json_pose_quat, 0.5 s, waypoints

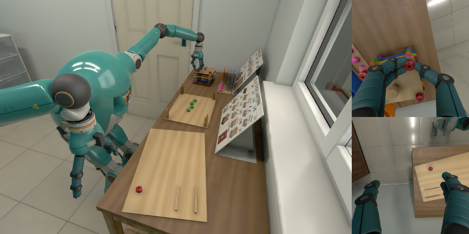R 365 -471 251, 0 0 -100, 0 100 0, 126, tips 0 -75 146, 12 74 147, -12 74 147. L 381 711 123, 0 0 -100, -92 40 0, 14, tips 0 16 144, 12 -15 145, -12 -16 145. Base. Camera 667 -733 666, -24 78 -57, 95 31 3
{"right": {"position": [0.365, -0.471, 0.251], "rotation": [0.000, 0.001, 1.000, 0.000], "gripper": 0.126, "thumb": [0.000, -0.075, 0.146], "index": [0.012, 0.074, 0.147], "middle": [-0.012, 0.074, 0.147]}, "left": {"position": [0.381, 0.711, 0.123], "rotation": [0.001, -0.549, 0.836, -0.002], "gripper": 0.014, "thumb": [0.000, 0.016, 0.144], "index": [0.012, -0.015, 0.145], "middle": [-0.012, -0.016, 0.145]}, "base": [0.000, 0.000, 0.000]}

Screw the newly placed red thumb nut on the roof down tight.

{"left": {"position": [0.382, 0.712, 0.123], "rotation": [0.003, -0.023, 1.000, -0.002], "gripper": 0.000, "thumb": [0.000, 0.006, 0.141], "index": [0.012, -0.007, 0.143], "middle": [-0.012, -0.008, 0.143]}}
